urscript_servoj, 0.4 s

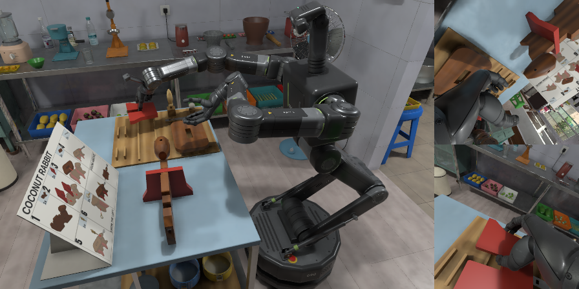R joints 105 22 -111 43 67 -78 116, 736 -354 106, 32 3 -95, 8 -100 0, 51, tips 15 15 124, 23 81 125, 6 80 125, -10 41 58, -21 40 52. L joints 103 5 -90 108 39 -104 -87, 530 -45 225, 100 -1 8, -8 -11 99, 68, tips 15 -5 125, 21 -88 126, 4 -88 125, -12 -89 122, -28 -91 109. Torso joints 208. Base. Camera 593 939 772, -15 -80 -59, -98 19 -1
servoj([1.8393, 0.3884, -1.9416, 0.7447, 1.1768, -1.3688, 2.0295]) # right
rq_move(121) # right
set_thumb([0.015, 0.015, 0.124]) # right
set_index([0.023, 0.081, 0.125]) # right
set_middle([0.006, 0.080, 0.125]) # right
set_ring([-0.010, 0.041, 0.058]) # right
set_little([-0.021, 0.040, 0.052]) # right
servoj([1.8043, 0.0886, -1.5661, 1.8893, 0.6827, -1.8081, -1.5212]) # left
rq_move(74) # left
set_thumb([0.015, -0.005, 0.125]) # left
set_index([0.021, -0.088, 0.126]) # left
set_middle([0.004, -0.088, 0.125]) # left
set_ring([-0.012, -0.089, 0.122]) # left
set_little([-0.028, -0.091, 0.109]) # left
set_torso([0.208])
set_base([0.000, 0.000, 0.0000])

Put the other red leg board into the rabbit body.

servoj([2.0020, 0.4367, -1.9269, 1.0447, 1.2024, -1.3970, 2.0129]) # right
rq_move(161) # right
set_thumb([0.018, 0.052, 0.113]) # right
set_index([0.022, 0.064, 0.122]) # right
set_middle([0.006, 0.060, 0.119]) # right
set_ring([-0.011, 0.042, 0.057]) # right
set_little([-0.021, 0.041, 0.051]) # right
servoj([1.8048, 0.0885, -1.5649, 1.8881, 0.6846, -1.8079, -1.5225]) # left
rq_move(73) # left
set_middle([0.004, -0.088, 0.126]) # left
set_little([-0.028, -0.090, 0.109]) # left
